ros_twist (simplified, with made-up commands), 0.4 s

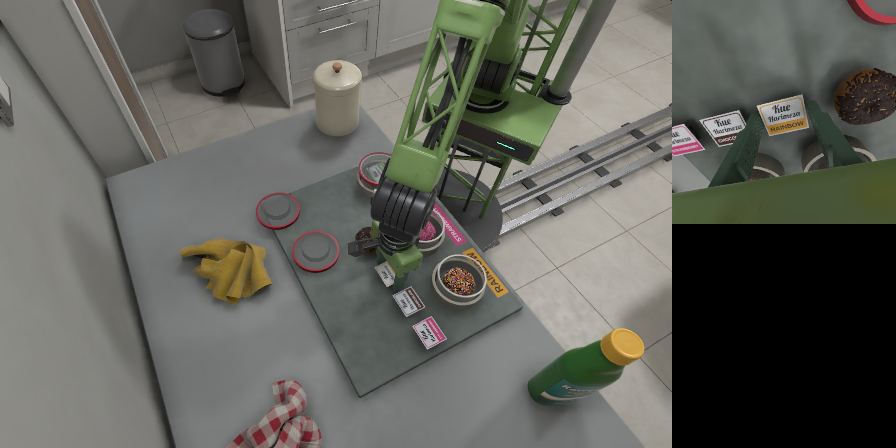R 779 74 29, 0 0 -100, -50 -87 0, 58. Camera 1205 221 834, -48 -32 -82, -55 84 0

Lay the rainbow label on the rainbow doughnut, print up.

twist: {linear: {x: 0.001, y: 0.000, z: -0.002}, angular: {x: 0.00, y: 0.00, z: 0.02}}
gripper: {position: 0.052}
